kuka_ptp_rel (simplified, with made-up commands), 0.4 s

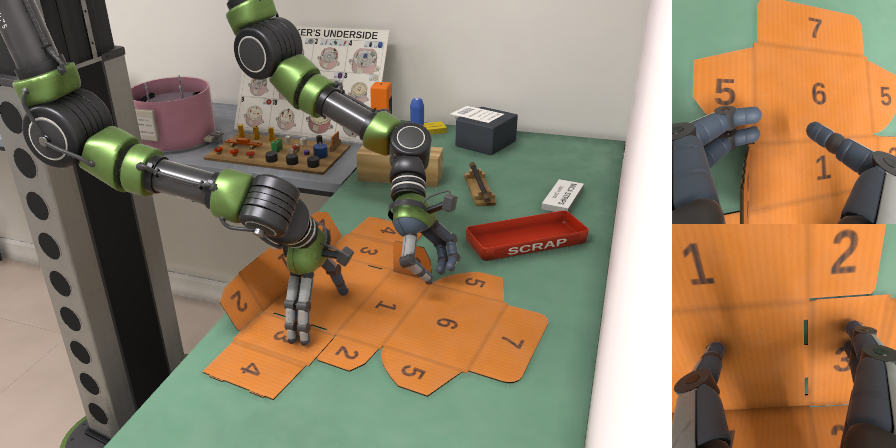R joints -12 6 74 40 -70 85, 507 -72 16, 15 -1 -99, 4 -100 2, 126, tips 0 -77 145, 12 74 147, -12 75 146. L joints -4 19 52 64 -57 48, 657 72 41, 52 -20 -83, -10 -98 17, 44, tips 0 31 129, 12 -30 131, -12 -31 131. Torso joints 763. Base. Camera 1039 -850 696, -47 74 -48, 86 51 -5

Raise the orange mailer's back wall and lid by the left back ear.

R: PTP_REL {A1 -0.02, A2 0.06, A3 -0.09, A4 -0.01, A5 0.02, A6 0.01}
R: GRIP(118.6)
R: SET_thumb({thumb_x 0.0, thumb_y 1.3, thumb_z 1.3})
R: SET_middle({middle_x 0.0, middle_y -1.4, middle_z 1.1})
L: PTP_REL {A1 0.03, A2 0.07, A3 -0.14, A4 0.04, A5 -0.01, A6 -0.07}
L: GRIP(44.5)
